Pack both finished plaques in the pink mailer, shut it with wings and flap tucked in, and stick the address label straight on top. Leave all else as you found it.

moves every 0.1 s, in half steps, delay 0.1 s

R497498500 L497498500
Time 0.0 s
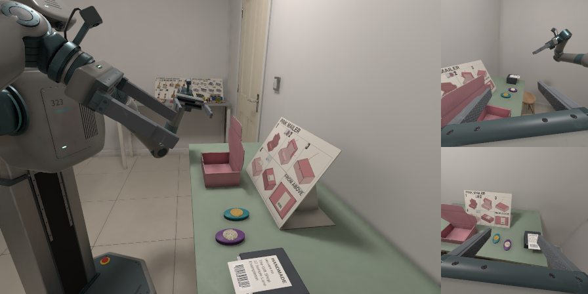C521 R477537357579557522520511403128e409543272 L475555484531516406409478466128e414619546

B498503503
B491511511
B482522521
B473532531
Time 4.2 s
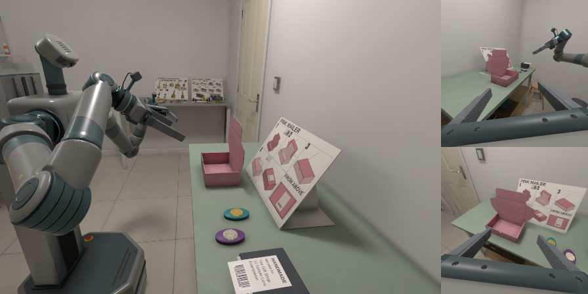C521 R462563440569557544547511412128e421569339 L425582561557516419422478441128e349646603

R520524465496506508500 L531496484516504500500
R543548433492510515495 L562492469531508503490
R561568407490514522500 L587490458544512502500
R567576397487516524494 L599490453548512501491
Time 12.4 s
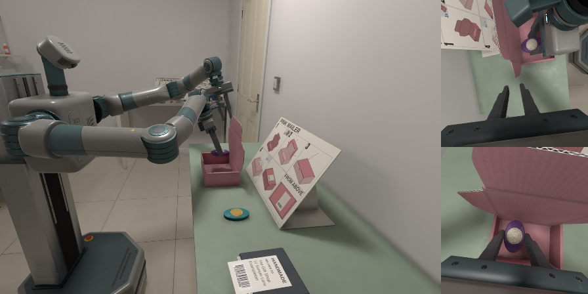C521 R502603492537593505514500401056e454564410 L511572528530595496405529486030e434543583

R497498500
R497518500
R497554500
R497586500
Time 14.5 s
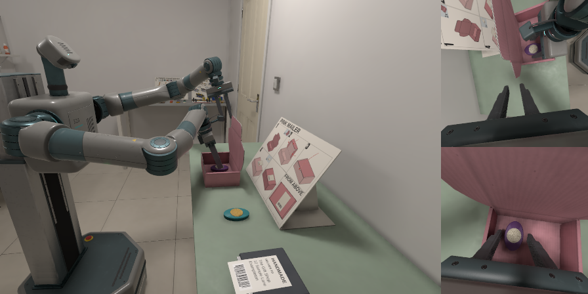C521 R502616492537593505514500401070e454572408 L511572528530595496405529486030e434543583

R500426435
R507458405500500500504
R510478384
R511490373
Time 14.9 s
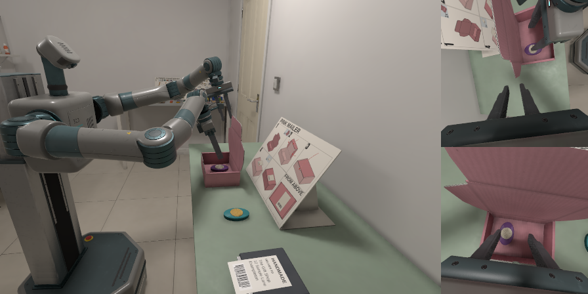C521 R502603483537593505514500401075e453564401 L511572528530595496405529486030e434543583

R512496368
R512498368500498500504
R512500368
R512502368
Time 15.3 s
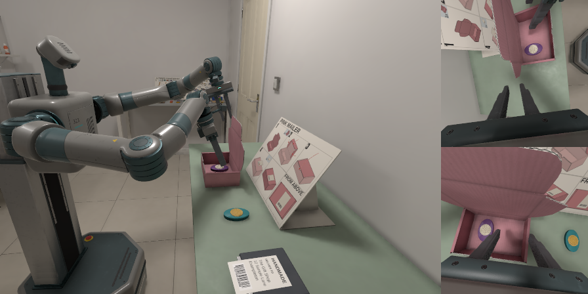C521 R504602462537593506515500401079e449565383 L511572527530595496405529486030e434543583

R510504369
R507508369500500500505
R507510369
R506514370
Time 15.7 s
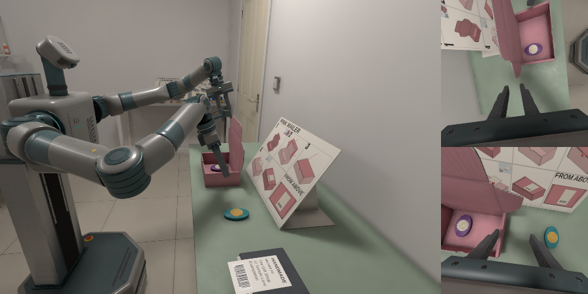C521 R507603441537593506515500401084e442567366 L511572527530595496405529486030e434543583

R506514370
R504516368499500498504
R504516368499498498500
R502514391
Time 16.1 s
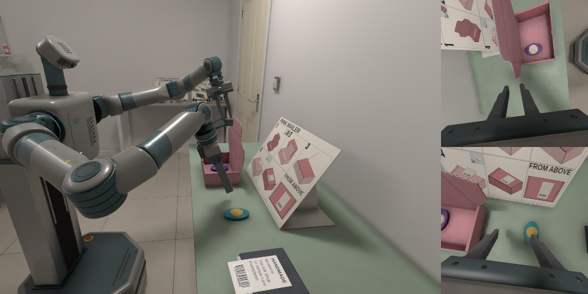C521 R508605419538592506516501401088e433569352 L511572527530595496405529486030e434543583

R500508432
hold
R500498494
hold
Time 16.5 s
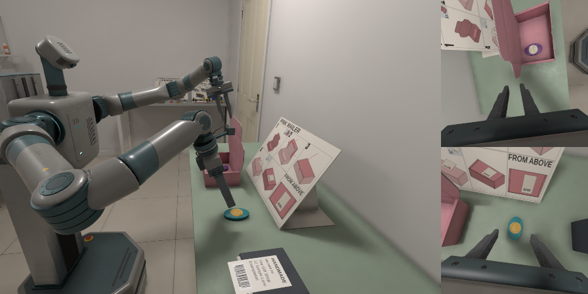C521 R509607405538592507517500401088e426570344 L511572527530595496405529486030e435543583

hold
R510528502500502500495
R522558505500502500490
R532582507
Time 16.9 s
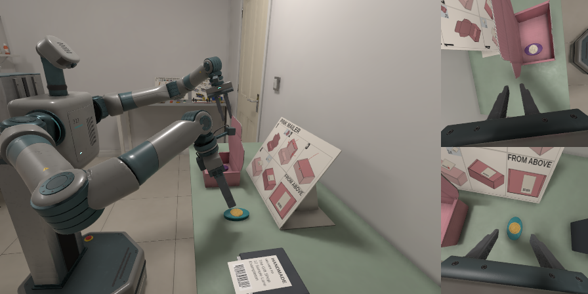C521 R510608405538592506516500401083e426571344 L511572527530595496405529486030e435543583

R534584506
R526566507
R517546504
R508522501
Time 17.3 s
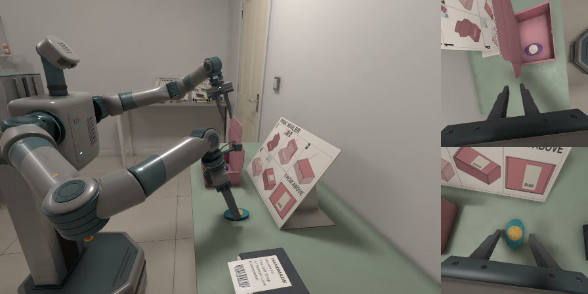C521 R515622406537593506516500401078e428577346 L511572527530595496405529486030e435543583

R503510500
hold
hold
hold
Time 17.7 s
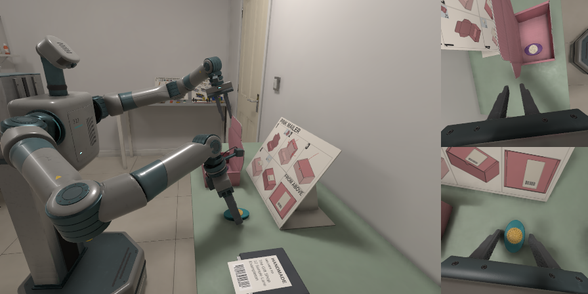C521 R516625406538592506516500401078e428578347 L511572527530595496405529486030e435543583

R498496501500500500460
R498496501500500500460
R498498501500500500460
R498498501500500500460
R498498501500500500490
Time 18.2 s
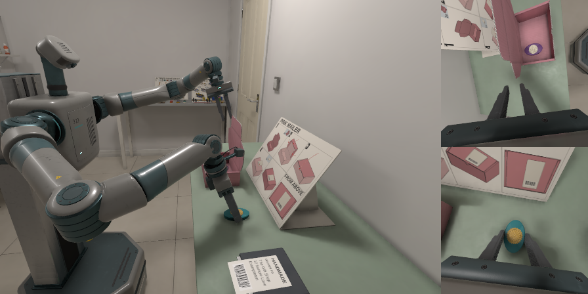C521 R516625406538592506516500401056e428578347 L511572527530595496405529486030e435543583

R498498501500500500490
R498498501500500500490
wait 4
R495458509
R492424522
R486404551e527454527
R477414579
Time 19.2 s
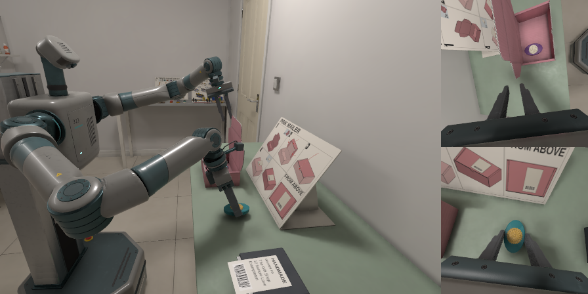C521 R516618408538592506516500401056e429576348 L511572527530595496405529486030e435543583

R471430603498500501500
R470444617500502503500
R469454625498502504500
R470462629
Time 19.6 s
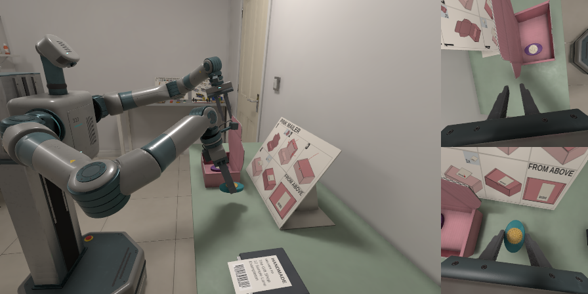C521 R512607424537593506515500401056e435570355 L511572527530595496405529486030e434543583

R473472632500500503500
R477482634500500503500
R481492636
R485498638500500503500
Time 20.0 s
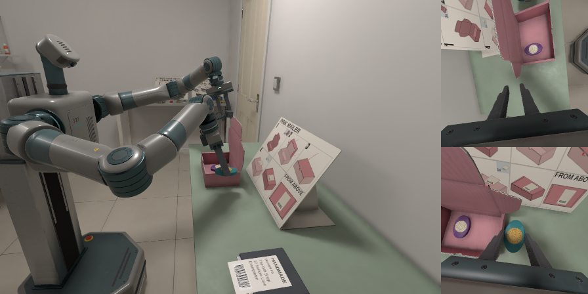C521 R508603446535593505515500401056e444567370 L511572527530595496405529486030e435543583

R486502639
R487504631501500502500
R490504594
R494502552
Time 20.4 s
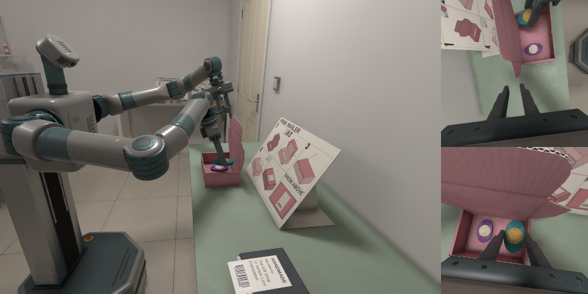C521 R506603468534594505515500401056e451566388 L511572527530595496405529486030e434543583

hold
R497498503
hold
hold
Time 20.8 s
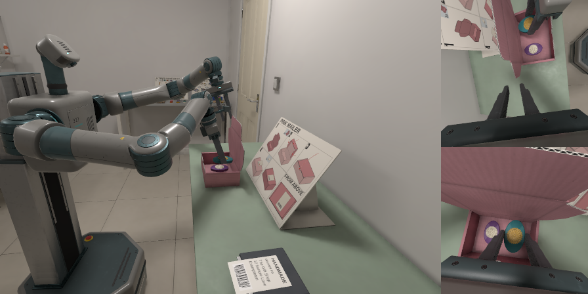C521 R505604472534594505514500401056e452566393 L511572527530595496405529486030e434543583

R497534500
R499572498
R497600497
R499600498
